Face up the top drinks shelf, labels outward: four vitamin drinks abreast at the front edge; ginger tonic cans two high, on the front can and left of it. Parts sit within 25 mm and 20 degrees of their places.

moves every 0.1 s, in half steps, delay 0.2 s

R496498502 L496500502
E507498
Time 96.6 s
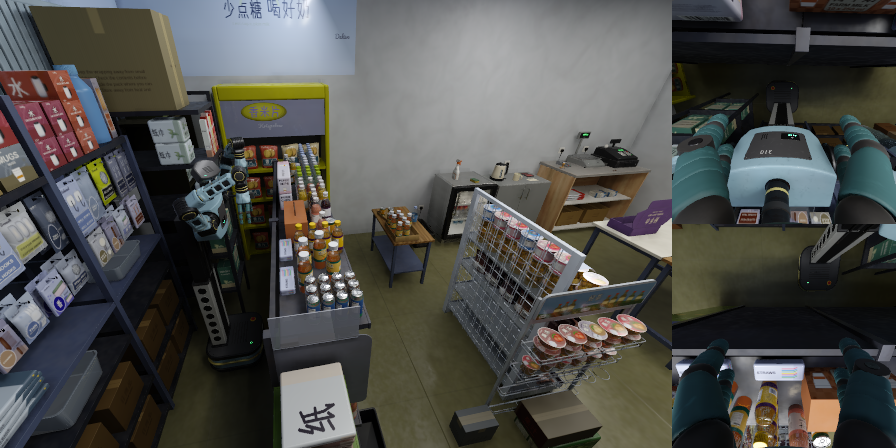C530 R386669563500600500481500598112t519434631i519566631m481566631r481434631e322650546 L358655654500600500520500402112t519566631i519434631m481434631r481566631e318639708

E527494
E556488
E588482
E618475
E643470
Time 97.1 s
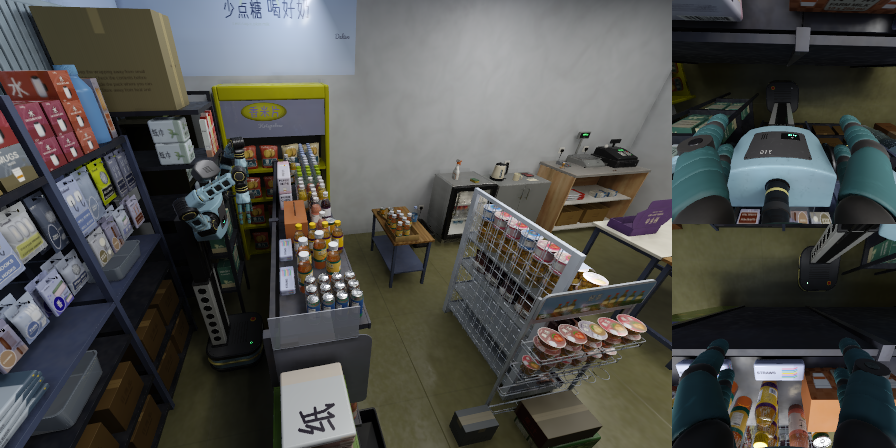C530 R386669563500600500481500598112t519434631i519566631m481566631r481434631e322650546 L358655654500600500520500402112t519566631i519434631m481434631r481566631e318639708

E659466
L496498504 E667465
E665465
E654468
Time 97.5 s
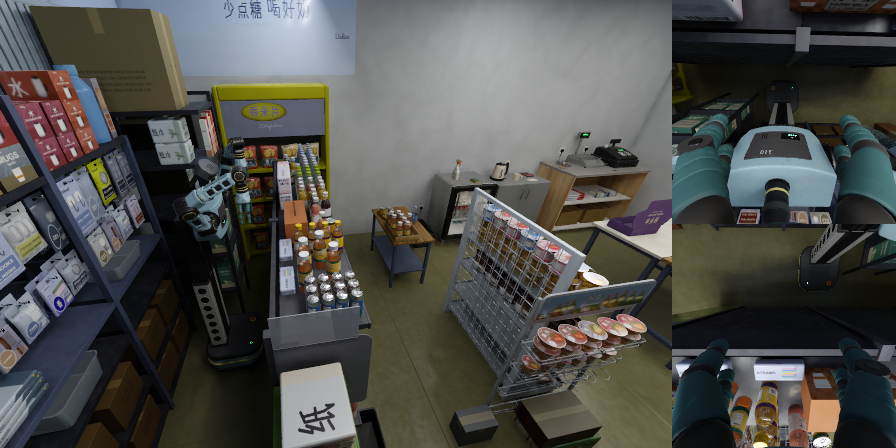C530 R386669563500600500481500598112t519434631i519566631m481566631r481434631e322650546 L358655654500600500520500402112t519566631i519434631m481434631r481566631e318639708

E634472
E606478
E573485
hold
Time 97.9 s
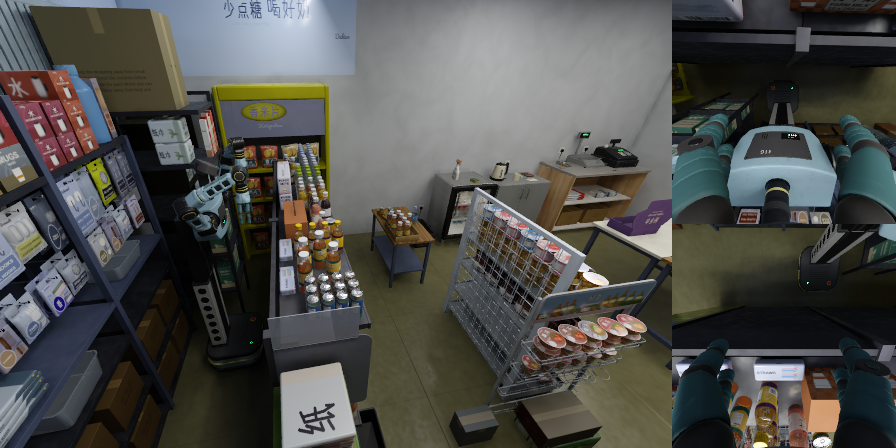C530 R386669563500600500481500598112t519434631i519566631m481566631r481434631e322650546 L358655654500600500520500402112t519566631i519434631m481434631r481566631e318639708

hold
hold
hold
hold
